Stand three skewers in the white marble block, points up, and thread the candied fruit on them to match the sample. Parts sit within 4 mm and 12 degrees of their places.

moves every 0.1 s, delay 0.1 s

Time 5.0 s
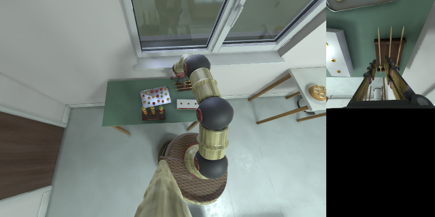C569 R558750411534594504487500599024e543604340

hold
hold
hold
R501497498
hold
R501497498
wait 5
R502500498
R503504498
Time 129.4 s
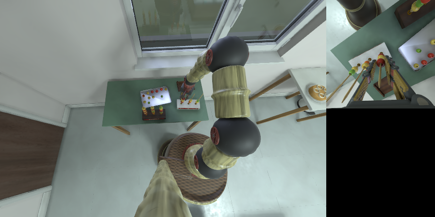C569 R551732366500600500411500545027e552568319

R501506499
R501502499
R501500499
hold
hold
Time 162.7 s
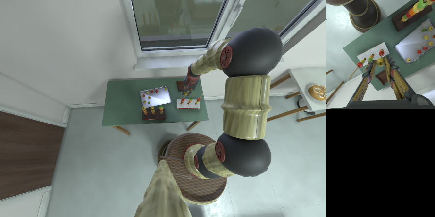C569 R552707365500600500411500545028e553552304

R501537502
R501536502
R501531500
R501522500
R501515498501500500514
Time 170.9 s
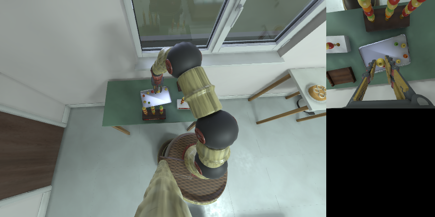C569 R498723381499600501400499502029e522573320

R547466492
R549468491
R551471491
R552474491
R554478491
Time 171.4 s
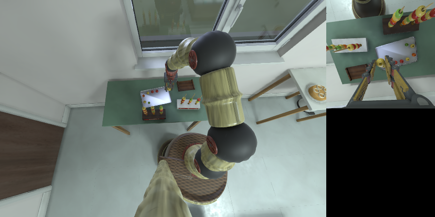C569 R521708377499600501400499502029e537558312

R555480490
R556484489
R556488489
R555492490
R552494490
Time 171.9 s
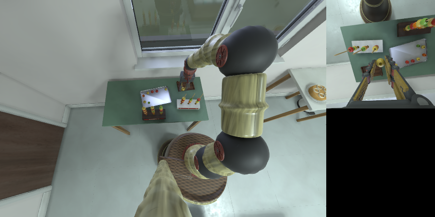C569 R548700372498600500400498502029e551551304

R545496491
R537498492
R527499494
R519498496
R511499497
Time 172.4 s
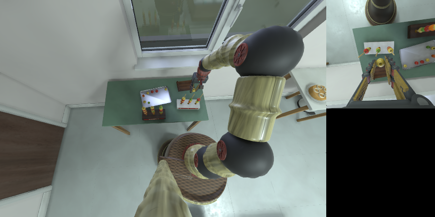C569 R566699369499600500400499502029e559549301

R506499498
hold
R502498499
hold
hold
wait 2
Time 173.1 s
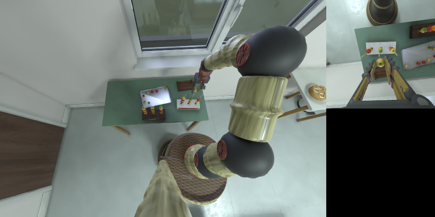C569 R568699368499600500400499502029e561549301

hold
R502499497
R503501494
R504507492
R504512492
R503515495
R501516498
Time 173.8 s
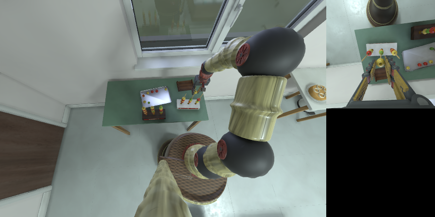C569 R569703366499600500400499503029e561550302

R500519499
R500524498
R500530499
R499535498
R499534499
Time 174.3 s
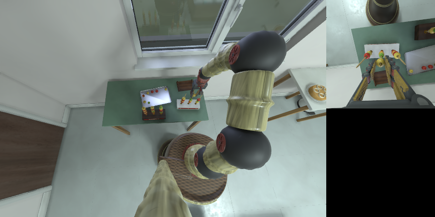C569 R569716366499600500400499502029e562557309

R500528499
R501519499
R501513497501500500512
R501506498
R500502498
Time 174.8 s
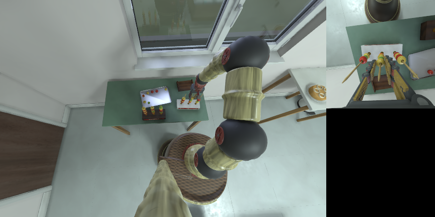C569 R569728365499600500400499502029e563566316

hold
R501499499
R501499500
hold
hold
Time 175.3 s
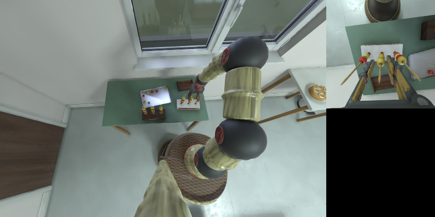C569 R569729366500600500400500502041e563566317

hold
R501495498
R501490498
R501480499
R501470499
R501459499
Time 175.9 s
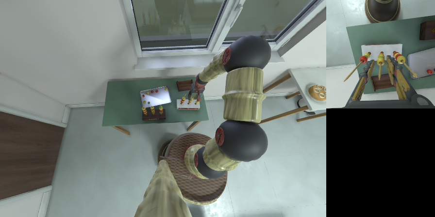C569 R569725365500600500400499502041e563564315

R500454498
R500456499
R499463499499500500500
R492471501
R482477504
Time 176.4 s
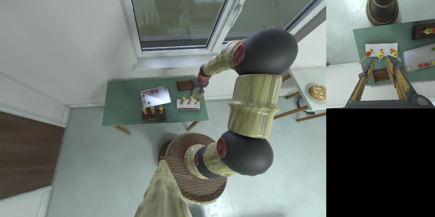C569 R569705366500600501400500502041e561551303

R467484507
R455488509
R447495510
R444500510
R444505511500501501500
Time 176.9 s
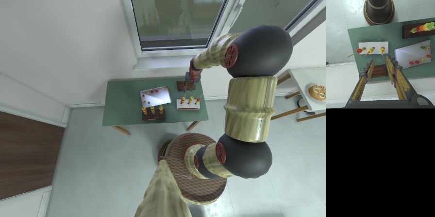C569 R551698370500600500400500502041e552549302

R444509511
R445512512
R445514511
R446517510
R447519510501501501500
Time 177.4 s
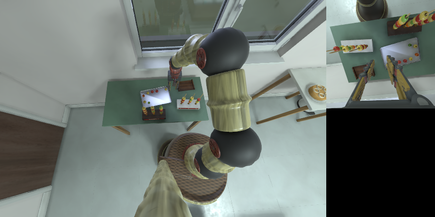C569 R523703376501600500400501503041e539555309

R448521509
R448523510
R449525510
R450526510
R451528509501501502500
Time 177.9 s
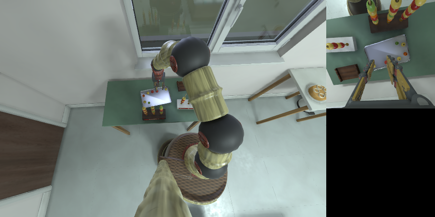C569 R496715382501600500400501504041e524567317

R452530509
R454533509
R456534509
R459536508500500501500
R463536507
